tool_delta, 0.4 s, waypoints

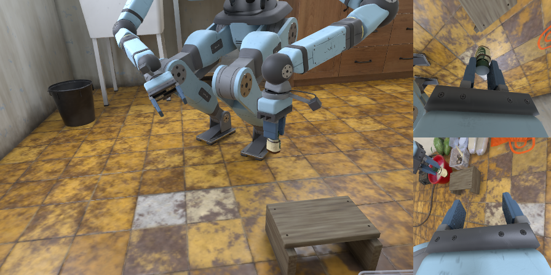R -126 297 854, 44 59 -68, -89 35 -28, 74. L 168 341 716, 1 100 0, -66 0 -75, 25. Camera 737, -2 44 90, 100 5 0

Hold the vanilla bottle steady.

R502448556516525473501 L440514467500500491475
